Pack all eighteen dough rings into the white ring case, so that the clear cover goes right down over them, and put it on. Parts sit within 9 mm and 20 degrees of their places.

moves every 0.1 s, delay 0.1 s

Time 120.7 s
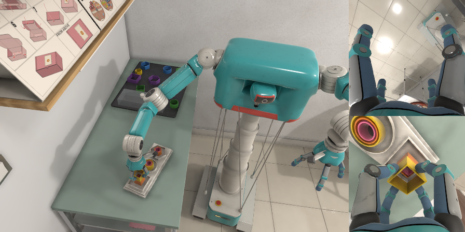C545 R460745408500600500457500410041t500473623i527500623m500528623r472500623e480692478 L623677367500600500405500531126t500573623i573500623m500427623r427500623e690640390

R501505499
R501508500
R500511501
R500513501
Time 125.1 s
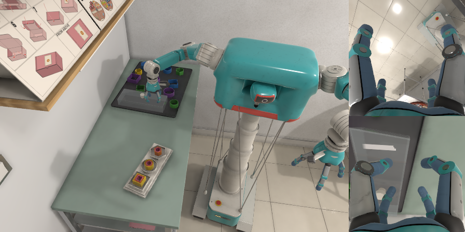C545 R473740539500600500423500436065t500461623i539500623m500539623r461500623e525687586 L623677367501600500405500531126t500573623i573500623m500427623r427500623e690640390

R547500525501505500500e565512497
R549502520501505500500e566512489
R545508515500504500500e562510484
R538515510500503500500e553513478
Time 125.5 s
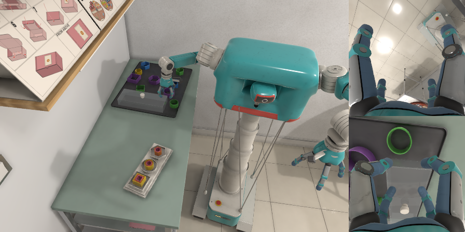C545 R494741550500600500419500442065t500461623i539500623m500539623r461500623e554693585 L624677367500600500405500531126t500573623i573500623m500427623r427500623e690640390

R523517505500502499500e533513480
R510515502
R503509501
hold
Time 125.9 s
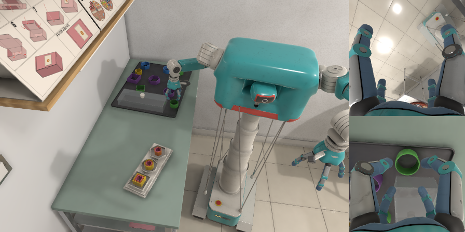C545 R502748552500600500418500443065t500461623i539500623m500539623r461500623e570697577 L624677367500600500405500531126t500573623i573500623m500427623r427500623e690640390

hold
hold
hold
hold
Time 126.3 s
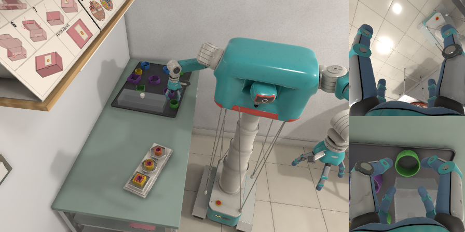C545 R502748552500600500418500443065t500461623i539500623m500539623r461500623e570697577 L624677367500600500405500531126t500573623i573500623m500427623r427500623e690640390

R499500500
hold
hold
hold
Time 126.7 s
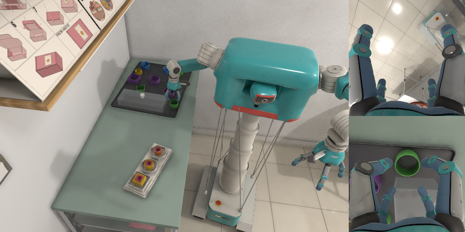C545 R502748552500600500418500443065t500461623i539500623m500539623r461500623e570697577 L624677367500600500405500531126t500573623i573500623m500427623r427500623e690640390

R501505499
R501513499e505512489
R501520499e507519482
R501523499e506516484 L499499500
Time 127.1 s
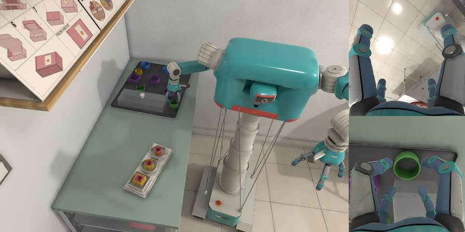C545 R502753551500600500418500443065t500461623i539500623m500539623r461500623e571700575 L624677367500600500405500531126t500573623i573500623m500427623r427500623e690640390

R501520500
R501514500
R500507500
hold
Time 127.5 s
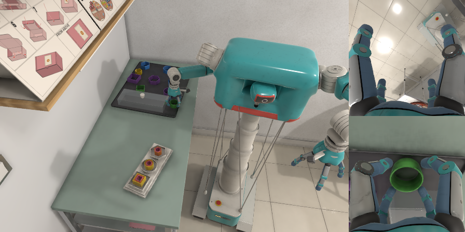C545 R503761551501600500418500443065t500461623i539500623m500539623r461500623e572704570 L623677367500600500405500531126t500573623i573500623m500427623r427500623e690640390

hold
hold
Rt500508500i492500500m500492500r508500500
Rt500502500i497500500m500497500r503500500
Rt500506499i491500499m500491499r509500499
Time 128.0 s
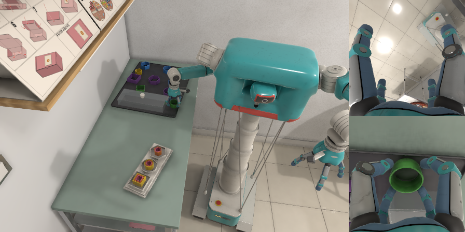C545 R502761551500600500418500443058t500464623i536500623m500536623r464500623e572704570 L623677367500600500405500531126t500573623i573500623m500427623r427500623e690640390

Rt500505500i496500500m500495500r504500500
Ri496500500r504500500
R500498501t500501500m500498500
R500491501t500505498i491500498m500491498r509500498
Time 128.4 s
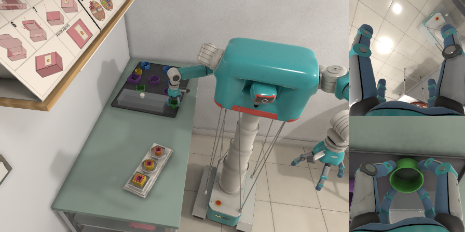C545 R503761551500600500418500443052t500467624i533500623m500533623r467500623e572704570 L623677367500600500405500531126t500573623i573500623m500427623r427500623e690640390

R500482500t500510496i484500495m500484495r516500495
R500470500t500511496i483500494m500483494r517500494
R498461500
R486460498i484500495m500485495r516500495
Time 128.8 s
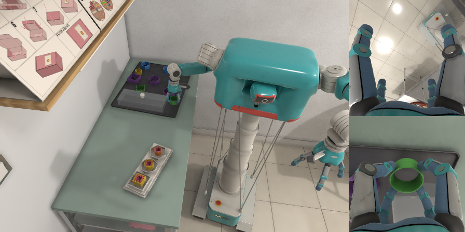C545 R502751551500600500417500444050t500468623i531500623m500531623r468500623e572702573 L623677367500600500405500531126t500573623i573500623m500427623r427500623e690640390

R473465494
R461477488
R454490484
R452496480e439504502
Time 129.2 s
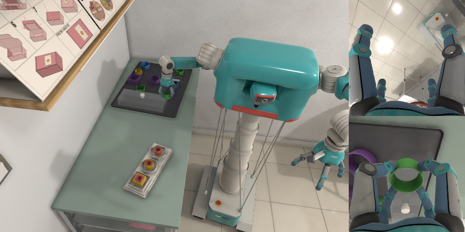C545 R489739547500600500418500443050t500468622i531500623m500531623r468500623e556701579 L623677367500600500405500531126t500573623i573500623m500427623r427500623e690640390

R454498476e440494503
R462499468e444491499
R472499459e447489496
R482499452e450487493
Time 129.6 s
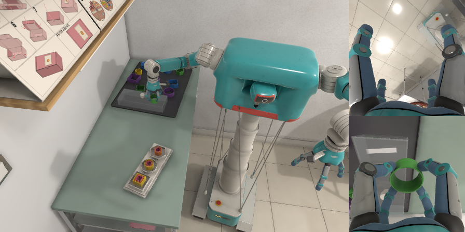C545 R471738535501600500417500444050t500468622i531500623m500531623r468500623e529700579 L623677367500600500405500531126t500573623i573500623m500427623r427500623e690640390

R490499449e452487488
R495498448e453485485
R500498449e456487481
R504499449e457488476
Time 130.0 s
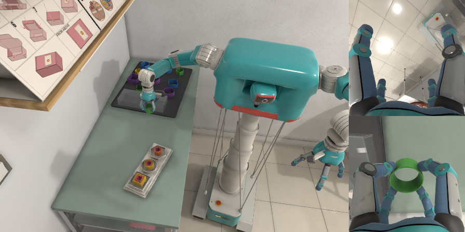C545 R467738512500600500417500444050t500468622i531500623m500531623r468500623e507694574 L623677367500600500405500531126t500573623i573500623m500427623r427500623e690640390

R507499448e462497470
R510499448e467504463
R510498449e467499461
R509498450e470500458
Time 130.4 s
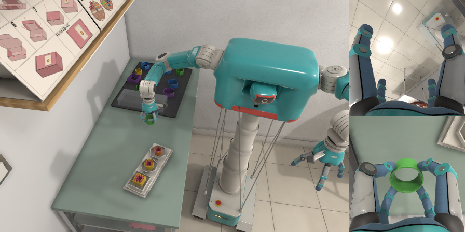C545 R470738489500600500417500444050t500468622i531500623m500531623r468500623e490692561 L623677367500600500405500531126t500573623i573500623m500427623r427500623e690640390

R509499449e475505454
R507499448e476500451
R505498448e480500449
R502498448
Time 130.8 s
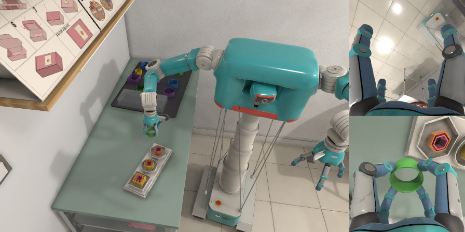C545 R473738466500600500417500444050t500468622i531500623m500531623r468500623e477692541 L623677367500600500405500531126t500573623i573500623m500427623r427500623e690640390

R500499448
R498499448
R496500449500499500500
R495505454
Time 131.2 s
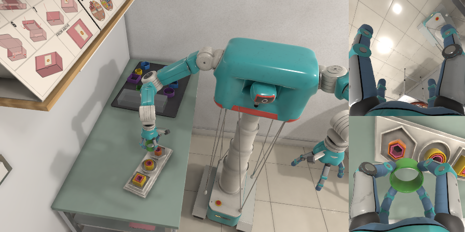C545 R472739443500600500417500444050t500468622i531500623m500531623r468500623e474695518 L623677367500600500405500531126t500573623i573500623m500427623r427500623e690640390

R496511463
R497513476
R499512488
R500507497
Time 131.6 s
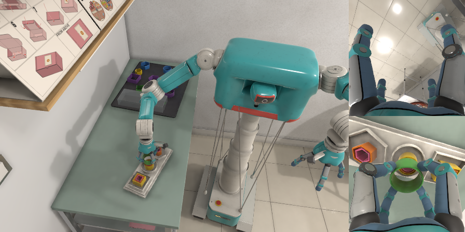C545 R471744429500600501417500444050t500468622i531500623m500531623r468500623e476698501 L623677367500600500405500531126t500573623i573500623m500427623r427500623e690640390

hold
hold
hold
hold
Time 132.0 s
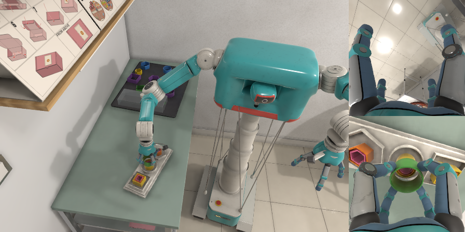C545 R471745428500600500418500443050t500468622i531500623m500531623r468500623e476698500 L623677367500600500405500531126t500573623i573500623m500427623r427500623e690640390

hold
hold
R501498501
hold
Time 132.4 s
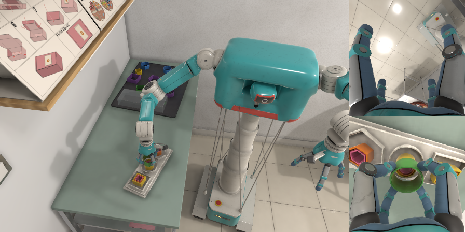C545 R471745428500600500418500443050t500468622i531500623m500531623r468500623e476698500 L623677367500600500405500531126t500573623i573500623m500427623r427500623e690640390

hold
hold
R500501502499500500500
R499504502
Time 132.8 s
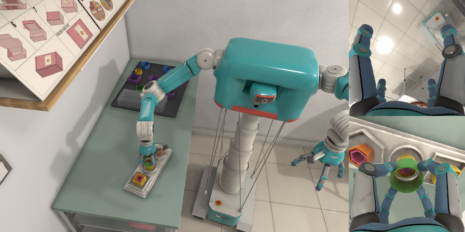C545 R471745428500600500418500443050t500468622i531500623m500531623r468500623e476698500 L623677367500600500405500531126t500573623i573500623m500427623r427500623e690640390

R499508502
R501512501
R501514501
R500515501
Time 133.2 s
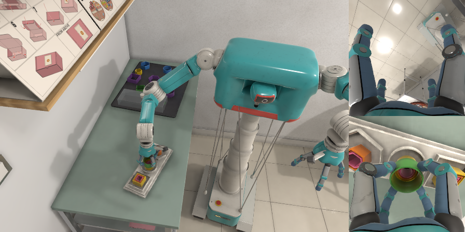C545 R471750429500600499418500443050t500468622i531500623m500531623r468500623e477700501 L623677367500600500405500531126t500573623i573500623m500427623r427500623e690640390

R500514500
R501511500
R501505501
R500500501
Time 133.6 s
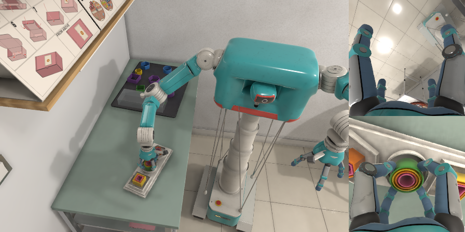C545 R471756429500600499418500443050t500468622i531500623m500531623r468500623e479702501 L623677367500600500405500531126t500573623i573500623m500427623r427500623e690640390

hold
hold
hold
hold
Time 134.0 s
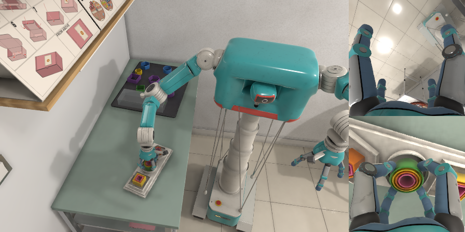C545 R471756429500600499418499443050t500468622i531500623m500531623r468500623e479702501 L623677367500600500405500531126t500573623i573500623m500427623r427500623e690640390

Rt500505499i492500498m500492498r508500498
Rt500499500i499500500m500499500r501500500
Rt500499500i501500500m500501500r499500500
R500497501t500498500i503500500m500503500r497500500
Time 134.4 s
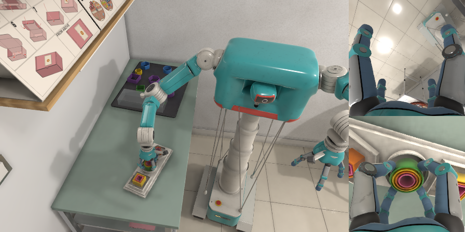C545 R471756429500600499418499443052t500467623i532500623m500532623r467500623e479702501 L623677367500600500405500531126t500573623i573500623m500427623r427500623e690640390

R500491501t500497500i504500500m500504500r496500500
R500482501t500494500i506500500m500507500r494500500
R499471506500501500500t500495500
R498465513
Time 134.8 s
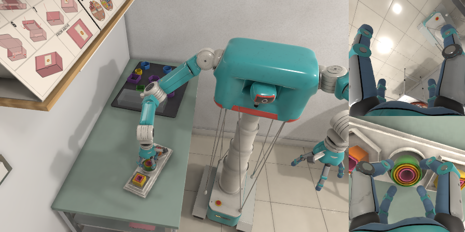C545 R470751429500600499417499444061t500462623i537500623m500537623r463500623e478701501 L623677367500600500405500531126t500573623i573500623m500427623r427500623e690640390

R496471529500503500500i502500500
R493481544500505500500
R492490552500505499500 L501498502
R492496553500505499500
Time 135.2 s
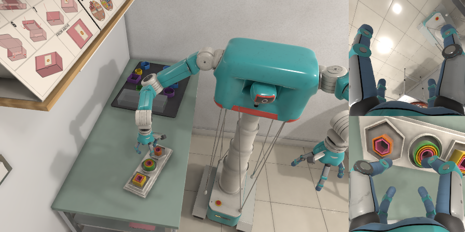C545 R468740443499600499414499448066t500460623i539500623m500540623r461500623e474696513 L623677367501600500405500531126t500573623i573500623m500427623r427500623e690640390

R492499553500505500500
R491499553500505500500
R491499553500505500500
R492499554501506500500
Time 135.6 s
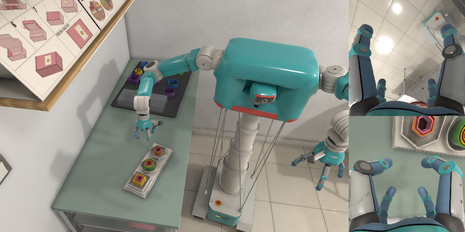C545 R464740466500600499411499455066t500460623i540500623m500540623r461500623e475691536 L623677367501600500405500531126t500573623i573500623m500427623r427500623e690640390

R492499553501506500500
R491499552500505500500
R491500552500505500500
R492500553501505500500
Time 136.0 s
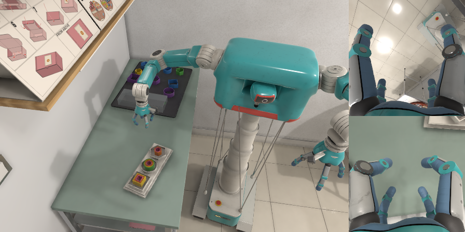C545 R461740489500600499408499462066t500460623i540500623m500540623r461500623e482685557 L623677367501600500405500531126t500573623i573500623m500427623r427500623e690640390

R492499554501505500500
R492499553500505500500
R492499553500506500500
R491499553501506500500e530498524
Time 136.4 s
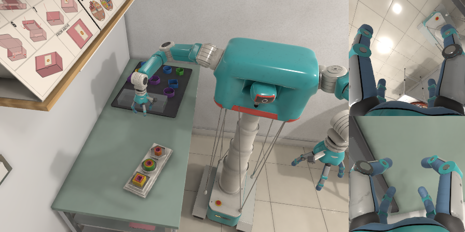C545 R457740513500600499405500469066t500460623i540500623m500540623r461500623e495681573 L624677367501600500405500531126t500573623i573500623m500427623r427500623e690640390

R491499552501505501500e532509518
R492500552500505501500e533518512
R493500553500505500500e529513510
R492500553501505500500e523511506
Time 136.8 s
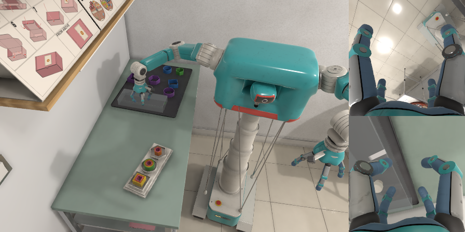C545 R453740536500600499403499477066t500460623i540500623m500540623r461500623e509683581 L624677367500600500405500531126t500573623i573500623m500427623r427500623e690640390

R492499553501505500500e519507505
R492499552501505500500e515505504
R492499552501505500500e511505502
R492500552500505500500
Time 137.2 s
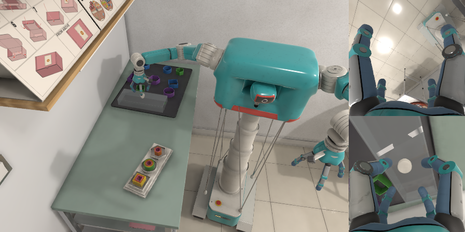C545 R450740559500600500401500485066t500460623i540500623m500540623r461500623e518687584 L624677367500600500405500531126t500573623i573500623m500427623r427500623e690640390

R492501552500506500500
R491502552501505500500
R492509545501504500500
R495515537501504501500
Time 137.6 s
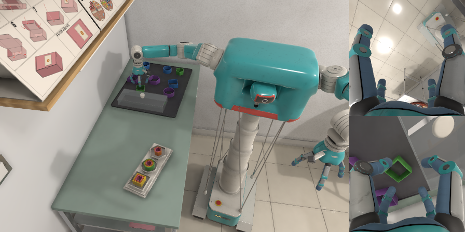C545 R446741582500600500400500492066t500460623i540500623m500540623r461500623e519685585 L624677367500600500405500531126t500573623i573500623m500427623r427500623e690640390

R497517523
R498514510500501500500
R499508502
hold
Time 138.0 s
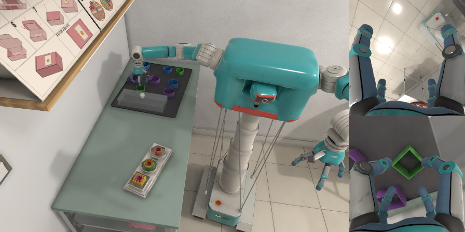C545 R445748590500600499400500496066t500460623i540500623m500540623r461500623e517686584 L624677367500600500405500531126t500573623i573500623m500427623r427500623e690640390

hold
hold
R499506499t500501500i499500500m500499500r501500500
R498513498t500500501i500500501m500500501r500500501
R499519497
